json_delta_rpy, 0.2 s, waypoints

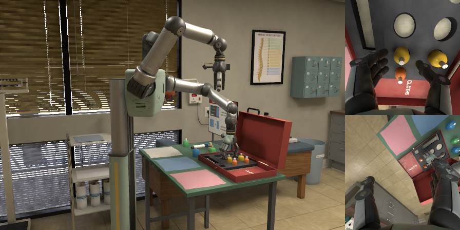R 483 -50 533, 0 0 -100, 0 100 0, 126, tips 0 -75 145, 23 74 147, 0 74 147, -23 74 147. L 562 182 73, 0 0 -100, 85 53 1, 62, tips 0 39 145, 23 -40 147, 0 -41 147, -23 -39 147. Base. Camera 503 -1680 631, -17 97 -15, 99 17 0

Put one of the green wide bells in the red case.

{"right": {"position": {"x": -1.1, "y": -0.6, "z": 0.1}, "rotation": {"roll": 0.1, "pitch": 0.0, "yaw": 0.0}}, "left": {"position": {"x": -1.0, "y": 2.5, "z": 29.1}, "rotation": {"roll": 0.1, "pitch": 0.0, "yaw": 0.0}, "grip": 0.55, "thumb": {"thumb_x": 0.0, "thumb_y": 5.5, "thumb_z": 0.1}, "index": {"index_x": 0.0, "index_y": -2.5, "index_z": -0.4}, "middle": {"middle_x": 0.0, "middle_y": -1.9, "middle_z": -0.3}, "ring": {"ring_x": 0.0, "ring_y": -3.0, "ring_z": -0.4}}, "base": {"forward": -0.3, "left": 0.0, "turn_left": 0.0}}
